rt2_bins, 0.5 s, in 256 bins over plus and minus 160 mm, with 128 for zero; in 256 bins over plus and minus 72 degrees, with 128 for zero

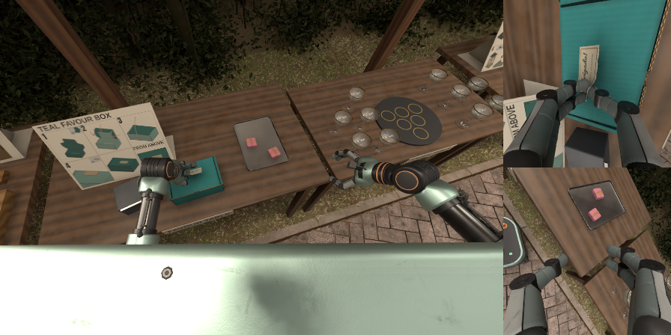R 432 -292 226, 50 42 -76, 87 -23 45, 57, tips 0 -38 145, 12 37 147, -12 36 147. L 471 266 108, 39 0 -92, -88 -29 -37, 0, tips 0 7 146, 12 -5 145, -12 -6 146. Base. Camera 116 -2 825, 47 0 -88, -1 -100 0

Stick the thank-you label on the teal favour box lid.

0 128 128 128 128 128 128 139 128 128 128 128 128 128 128 128 128 123 127 119 114 168 125 255 128 128 128 128 128 128 128 128 128 128 128 128
